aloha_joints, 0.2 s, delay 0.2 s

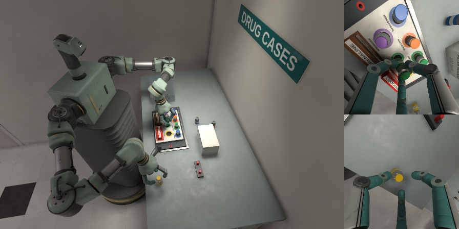R joints 79 58 -78 122 -142 102 -95, 489 -274 87, 32 3 -95, 56 -81 17, 50, tips 0 -33 146, 29 17 147, -29 16 146. L joints 82 28 -82 122 -145 118 74, 439 79 81, 18 -2 -98, 91 39 16, 20, tips 0 16 147, 14 -9 147, -18 -10 146. Torso joints 353. Base. Camera 689 -615 947, -20 64 -74, 97 25 -4
[1.427, 0.491, -1.438, 2.122, -2.532, 2.062, 1.300, 0.14, 0.000, 0.016, 0.147, 0.014, -0.009, 0.147, -0.018, -0.010, 0.146, 1.374, 1.020, -1.367, 2.126, -2.475, 1.777, -1.657, 0.35, 0.000, -0.033, 0.146, 0.029, 0.017, 0.147, -0.029, 0.016, 0.146, 0.353, 0.000, 0.000, 0.000]

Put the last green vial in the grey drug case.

[1.408, 0.502, -1.437, 2.106, -2.523, 2.044, 1.284, 0.03, 0.000, 0.010, 0.144, 0.004, -0.005, 0.142, -0.007, -0.004, 0.141, 1.292, 1.016, -1.386, 2.114, -2.525, 1.701, -1.618, 0.36, 0.000, -0.033, 0.146, 0.029, 0.017, 0.147, -0.029, 0.016, 0.146, 0.353, 0.000, 0.000, 0.000]
